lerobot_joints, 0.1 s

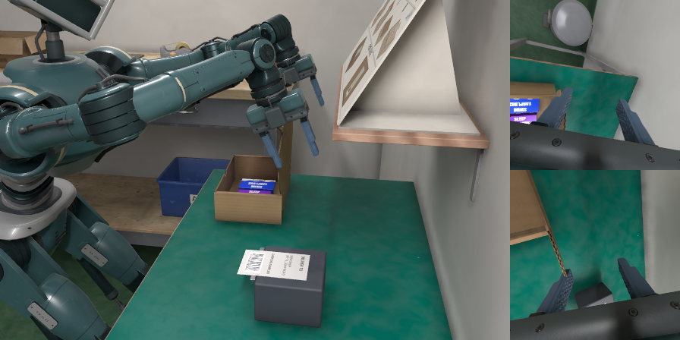R joints 109 29 -93 84 -93 85 -35, 580 -130 191, 39 0 -92, 92 0 39, 66. L joints 95 40 -72 87 76 -95 -45, 581 217 193, 40 1 -92, 92 0 40, 66. Torso joints 268. Base. Camera 647 -1086 568, -14 91 -39, 99 15 -1
{"right_j1.pos": 109.1, "right_j2.pos": 29.2, "right_j3.pos": -92.8, "right_j4.pos": 83.8, "right_j5.pos": -92.7, "right_j6.pos": 84.9, "right_j7.pos": -35.3, "right_grip.pos": 60, "left_j1.pos": 95.4, "left_j2.pos": 39.6, "left_j3.pos": -72.2, "left_j4.pos": 87.0, "left_j5.pos": 75.5, "left_j6.pos": -95.5, "left_j7.pos": -45.3, "left_grip.pos": 60, "t1.pos": 268.5, "forward.pos": 0.0, "left.pos": 0.0, "turn_left.pos": 0.0}

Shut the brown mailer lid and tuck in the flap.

{"right_j1.pos": 109.2, "right_j2.pos": 27.7, "right_j3.pos": -92.9, "right_j4.pos": 83.5, "right_j5.pos": -92.9, "right_j6.pos": 85.4, "right_j7.pos": -34.2, "right_grip.pos": 60, "left_j1.pos": 95.5, "left_j2.pos": 38.6, "left_j3.pos": -72.4, "left_j4.pos": 87.4, "left_j5.pos": 75.2, "left_j6.pos": -95.8, "left_j7.pos": -44.0, "left_grip.pos": 60, "t1.pos": 268.5, "forward.pos": -0.1, "left.pos": 0.1, "turn_left.pos": 0.0}
